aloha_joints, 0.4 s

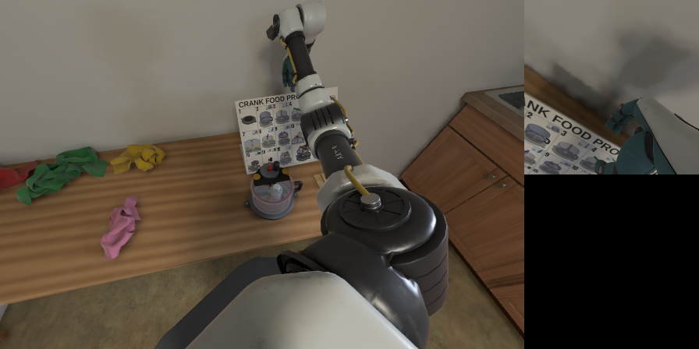R joints 56 45 61 25 -99 7, 494 -615 303, -20 13 -97, 82 -52 -24, 46, tips 15 16 125, 24 77 125, 7 77 125, -10 41 65, -22 40 58. Torso joints 456. Base. Head -43 53. Camera 47 -57 690, 44 -41 -80, -68 -73 0
[0.972, 0.784, 1.062, 0.429, -1.720, 0.129, 0.48, 0.015, 0.016, 0.125, 0.024, 0.077, 0.125, 0.007, 0.077, 0.125, -0.010, 0.041, 0.065, -0.022, 0.040, 0.058, 0.456, 0.000, 0.000, 0.000, -0.752, 0.918]

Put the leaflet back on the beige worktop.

[0.565, 1.083, 1.541, 0.859, -1.762, 0.458, 0.48, 0.015, 0.016, 0.124, 0.024, 0.078, 0.125, 0.007, 0.077, 0.125, -0.010, 0.040, 0.066, -0.022, 0.040, 0.059, 0.456, 0.000, 0.000, 0.000, -0.749, 0.919]
